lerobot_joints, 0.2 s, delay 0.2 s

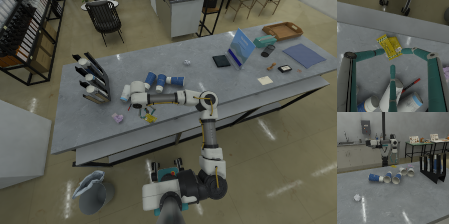R joints 114 13 -89 99 107 -92 7, 543 92 986, 0 0 -100, 18 98 0, 50, tips 0 -31 200, 27 16 200, -27 16 200. Torso joints 257. Base. Head -9 63. Camera 147 -13 1760, 44 -7 -89, -15 -99 0
{"j1.pos": 113.9, "j2.pos": 12.7, "j3.pos": -88.8, "j4.pos": 99.2, "j5.pos": 106.9, "j6.pos": -92.4, "j7.pos": 7.1, "grip.pos": 29, "thumb_x.pos": 0.0, "thumb_y.pos": -31.3, "thumb_z.pos": 199.9, "index_x.pos": 27.5, "index_y.pos": 15.9, "index_z.pos": 199.9, "middle_x.pos": -27.5, "middle_y.pos": 15.9, "middle_z.pos": 199.9, "t1.pos": 256.9, "forward.pos": 0.0, "left.pos": 0.0, "turn_left.pos": 0.0, "pan.pos": -8.7, "tilt.pos": 63.1}

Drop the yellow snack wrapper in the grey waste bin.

{"j1.pos": 113.0, "j2.pos": 13.5, "j3.pos": -89.5, "j4.pos": 100.9, "j5.pos": 105.9, "j6.pos": -91.4, "j7.pos": 7.7, "grip.pos": 21, "thumb_x.pos": 0.0, "thumb_y.pos": -27.3, "thumb_z.pos": 198.9, "index_x.pos": 22.6, "index_y.pos": 13.0, "index_z.pos": 198.9, "middle_x.pos": -22.6, "middle_y.pos": 13.0, "middle_z.pos": 198.9, "t1.pos": 256.9, "forward.pos": 0.0, "left.pos": 0.0, "turn_left.pos": 0.0, "pan.pos": -8.7, "tilt.pos": 62.9}
